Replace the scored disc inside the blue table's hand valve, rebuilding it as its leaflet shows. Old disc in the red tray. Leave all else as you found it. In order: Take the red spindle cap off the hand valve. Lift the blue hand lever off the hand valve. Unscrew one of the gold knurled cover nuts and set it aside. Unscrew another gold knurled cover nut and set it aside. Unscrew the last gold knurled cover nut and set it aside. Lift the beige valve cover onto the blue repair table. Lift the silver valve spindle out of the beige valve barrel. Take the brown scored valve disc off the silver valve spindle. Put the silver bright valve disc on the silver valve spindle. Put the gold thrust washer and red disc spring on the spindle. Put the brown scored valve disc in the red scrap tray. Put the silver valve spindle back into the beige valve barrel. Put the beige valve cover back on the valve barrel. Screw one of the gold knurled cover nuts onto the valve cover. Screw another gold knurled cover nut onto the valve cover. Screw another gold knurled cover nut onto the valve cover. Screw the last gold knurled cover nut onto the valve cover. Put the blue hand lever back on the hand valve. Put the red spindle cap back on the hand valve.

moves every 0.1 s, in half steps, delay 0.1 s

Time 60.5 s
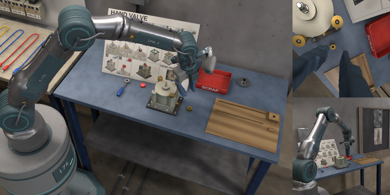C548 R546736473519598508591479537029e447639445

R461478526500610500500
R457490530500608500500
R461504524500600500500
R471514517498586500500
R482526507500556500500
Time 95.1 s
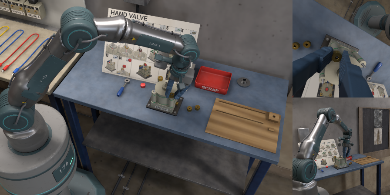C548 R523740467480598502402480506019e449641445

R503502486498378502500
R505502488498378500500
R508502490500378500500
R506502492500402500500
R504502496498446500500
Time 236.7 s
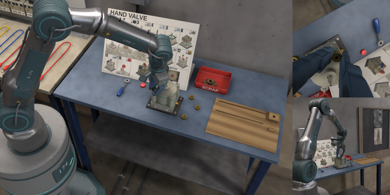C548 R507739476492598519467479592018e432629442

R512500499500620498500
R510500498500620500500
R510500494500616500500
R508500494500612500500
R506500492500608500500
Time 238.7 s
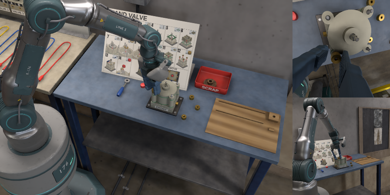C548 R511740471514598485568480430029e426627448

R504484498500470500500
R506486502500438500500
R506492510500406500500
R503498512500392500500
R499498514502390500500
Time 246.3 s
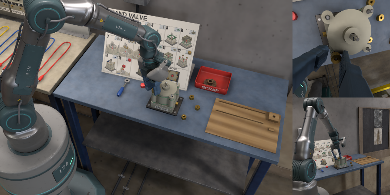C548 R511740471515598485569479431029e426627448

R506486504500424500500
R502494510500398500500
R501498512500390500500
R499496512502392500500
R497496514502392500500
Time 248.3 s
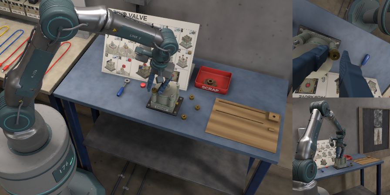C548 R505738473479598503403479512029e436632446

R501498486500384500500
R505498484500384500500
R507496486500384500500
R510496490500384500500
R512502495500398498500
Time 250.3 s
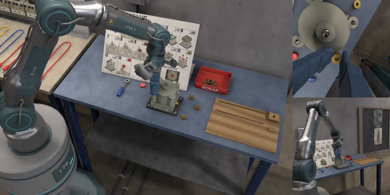C548 R508740470495598480475479406019e433631450

R488498507500618500500
R490498510500618500500
R493498512500618500500
R495498512500618500500
R499498514500616500500
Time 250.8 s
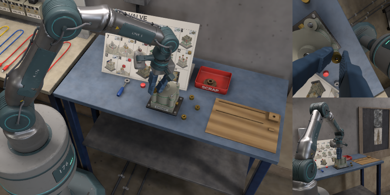C548 R505740472480598495405479476019e438633448

R503498514500616500500
R505500514500616500500
R507500512500616500500
R510500510500616500500
R512500507500616500500
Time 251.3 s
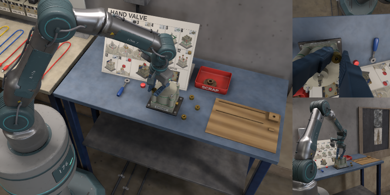C548 R506740475486598515433479571019e435630443

R514500505500616498500
R514500503500616498500
R514500499500616498500
R514502495500616500500
R512502493500614500500
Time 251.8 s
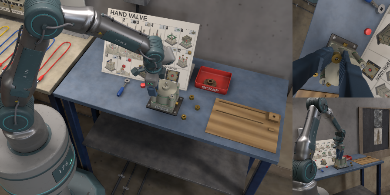C548 R509740476506598519529480594019e427626441

R510502492500610498500
R508502490500606498500
R505502488500606500500
R503502486500606500500
R501502486500606500500
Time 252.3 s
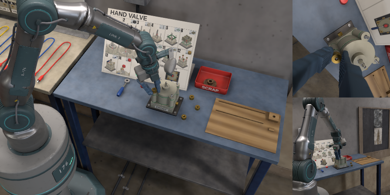C548 R511740474520598506594480527019e423624443

R499502486498606500500
R495502486498610500500
R493502486498604498500
R496502490500566498500
hold
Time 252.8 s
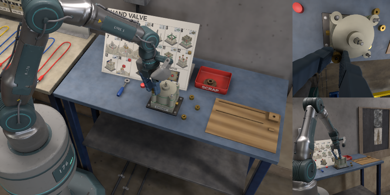C548 R511740471516598487576480438018e426626448

hold
R498502496498500500510
hold
hold
hold
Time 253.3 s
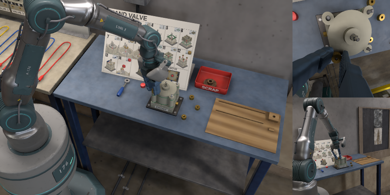C548 R511740471514598485568480430019e426627448

hold
R500498498500490500500
R504490496500474500500
R506488500500444500500
R504490508500410500500
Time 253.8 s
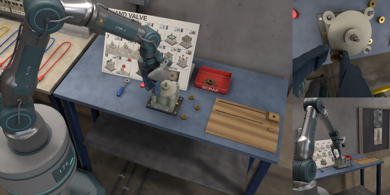C548 R511740471515598487574480436029e426626447

R503494512500392500500
R501496512500390500500
R499496514502392498500
R495496514502392498500
R491498512502392500500
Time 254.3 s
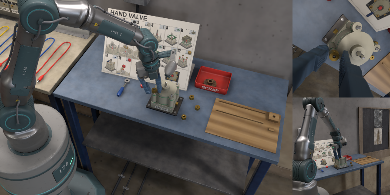C548 R512739474520598503596480518029e423624444

R488498511502390500500
R486498509502388500500
R484496509502386500500
R484496505502384500500
R482496501500382500500
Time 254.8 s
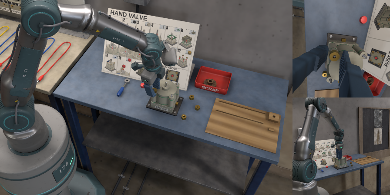C548 R510739477508598519537480591029e426626442

R482496497500382500500
R482496495502382500500
R484498491502382502500
R487498489500382502500
R489498486500384500500
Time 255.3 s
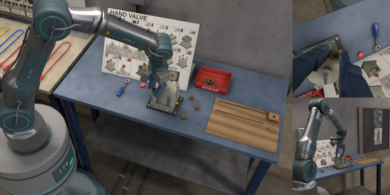C548 R506738476487598516438479576029e433629443

R491498484500384500500
R493496482500384500500
R497496484500384500500
R499498484500384500500
R503498486498382500500
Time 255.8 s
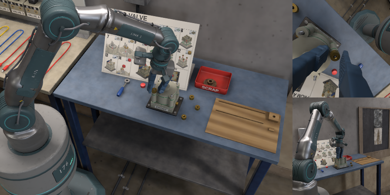C548 R505738472480598497404480483029e436632447

R507498486498382500500
R509496488500384500500
R510500492500388500500
R510506498500406500500
R508510502500430500500
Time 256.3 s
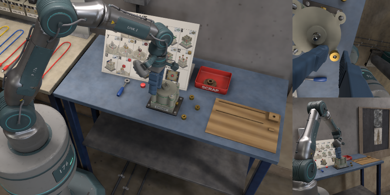C548 R507739469493598481467479408029e433631450

R504508500500462498500
hold
R494504500498498500500
hold
R494504500500500502473
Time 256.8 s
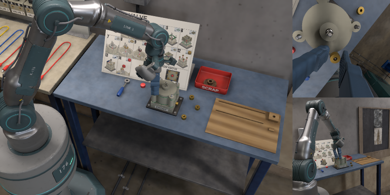C548 R509739469501598479499479402027e432630450

R494504500500502502500
hold
hold
hold
hold
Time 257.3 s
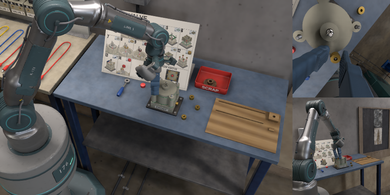C548 R509740470500598480499480402027e432630450

hold
hold
R494500496500512500500
R490500498500550500500
R486502499500588500500
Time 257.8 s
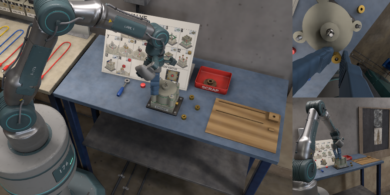C548 R509740470499598479493479402018e432630450

R484502503500608500500
R486502505500612500500
R488502509500614500500
R490502510500614500500
R493502512500614500500
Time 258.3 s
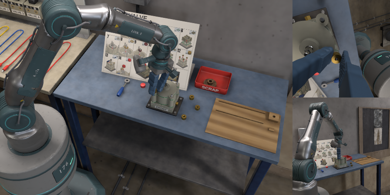C548 R506740471482598489416479450018e437633449

R495502514500612500500
R499502514500612500500
R501502514500612500500
R505502514500614500500
R507502514500614500500
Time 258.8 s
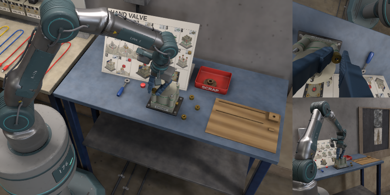C548 R505740474481598509412479543018e437632445

R511504512500614500500
R512504509500614500500
R514504507500614500500
R516504505500614498500
R516504501500614500500
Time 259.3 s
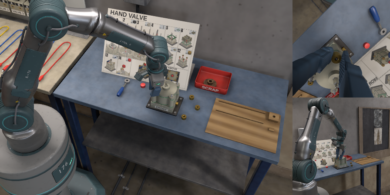C548 R508740476498598520489480597019e431628442

R512506497502604500500
R504506498502566500500
hold
hold
R496504502502502502510
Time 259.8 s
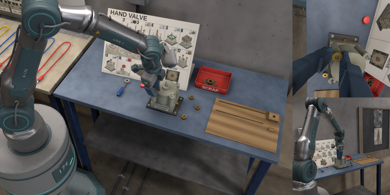C548 R510740475510598518544479587019e426626441

hold
R496504502500502500500
hold
hold
R496500502
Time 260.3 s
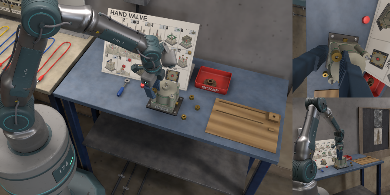C548 R510740475510598518545480587029e426625441

R496490504
R498476504
R498458502
R510440498502484500500
R526426497502458500500
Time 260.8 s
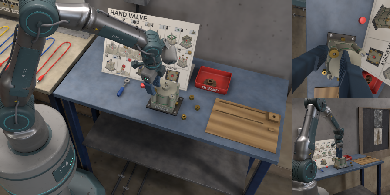C548 R510734476510598518544480587029e424625441

R560438495500436502500
R594468493500426502500
R616496492500422500500
R618510490502422500500
R608530489502422500500
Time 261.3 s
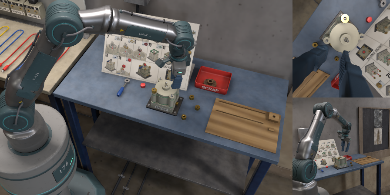C548 R532725475497598520486480597029e440634442

R594560487502422500500
R572592489502422498500
R546612490500422498500
R522612491500428498500
R508602494500438500500
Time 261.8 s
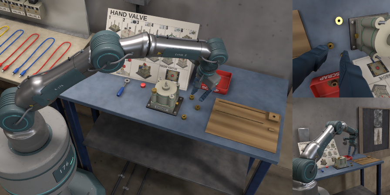C548 R551746473484598513427479565029e468663445

R502568494502458500500
R498530496500482498500
R496502498500496498500
R496496500
hold
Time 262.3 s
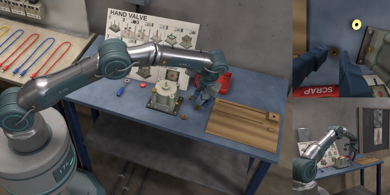C548 R552758472481598509413479544029e473672447

hold
R498508498
R498524498
R498532498
R498526498
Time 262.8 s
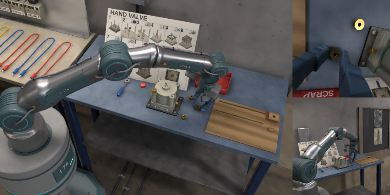C548 R552762472481598509413479544029e474674447

R500514498
R500504496
R500502496
hold
hold
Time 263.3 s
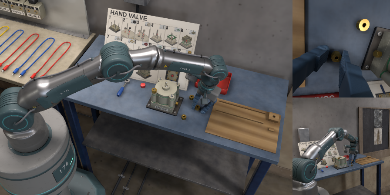C548 R553764472481598509413479544027e474676447

R498502498500500500473
hold
hold
hold
hold
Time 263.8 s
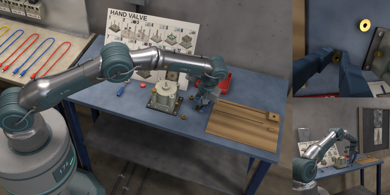C548 R553765472481598509413479544018e475676447

R498490498
R496476498
R494454496500476498500
R492434494500440500500
R490418494500412500500
R486412495500398500500
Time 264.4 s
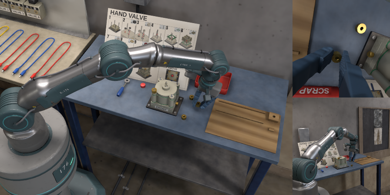C548 R553757471480598506406480526018e473674448

R478410499500392500500
R470414505498390500500
R463422514498390500500
R455432520498390500500
R445448529498390500500
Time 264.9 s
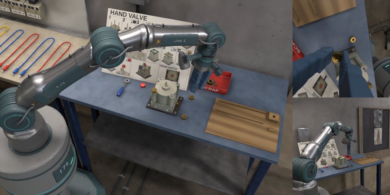C548 R547735472485598487425480437018e466663453

R440462535500390500500
R444482535500398500500
R455502528500412500500
R473512519500440502500
R486506509
